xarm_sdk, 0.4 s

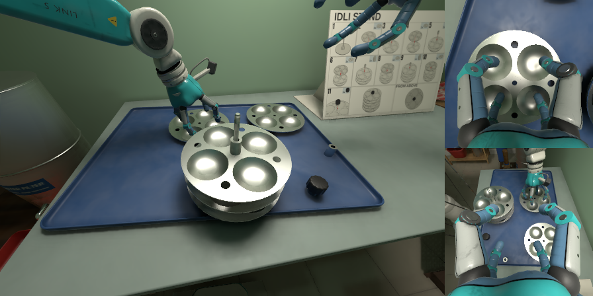R 443 -226 247, 1 79 -62, 71 -44 -55, 85, tips 0 -50 123, 49 0 123, 0 49 123, -49 0 123. L 532 13 33, 15 -34 -93, -38 -89 26, 84, tips 0 50 124, 49 0 123, 0 -48 124, -50 0 123. Base. Head -6 42. Camera 159 -9 258, 74 -8 -67, -10 -99 0
right.set_servo_cartesian([443.2, -225.6, 246.8, -138.2, -34.1, 31.3])
right.set_gripper_position(575)
right.move_thumb(0.0, -49.6, 122.9)
right.move_index(49.3, 0.0, 123.4)
right.move_middle(0.0, 49.2, 123.4)
right.move_ring(-49.3, 0.0, 123.4)
left.set_servo_cartesian([531.8, 13.1, 32.9, 164.4, -15.1, -19.0])
left.set_gripper_position(569)
left.move_thumb(0.0, 49.6, 123.6)
left.move_index(48.8, 0.0, 123.1)
left.move_middle(0.0, -48.3, 123.7)
left.move_ring(-50.0, 0.0, 123.3)
base.move(0.0, 0.0, 0.0)
head.move(-6.0, 42.1)

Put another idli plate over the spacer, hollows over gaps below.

right.set_servo_cartesian([462.4, -184.9, 233.2, -140.8, -32.2, 32.7])
right.set_gripper_position(577)
right.move_thumb(0.0, -49.6, 123.3)
right.move_index(49.6, 0.0, 123.4)
right.move_middle(0.0, 49.5, 123.4)
right.move_ring(-49.6, 0.0, 123.4)
left.set_servo_cartesian([532.3, 16.5, 56.3, 163.0, -16.5, -19.9])
left.set_gripper_position(778)
left.move_thumb(0.0, 63.6, 123.6)
left.move_index(63.7, 0.0, 123.1)
left.move_middle(0.0, -64.8, 123.1)
left.move_ring(-67.2, 0.0, 122.8)
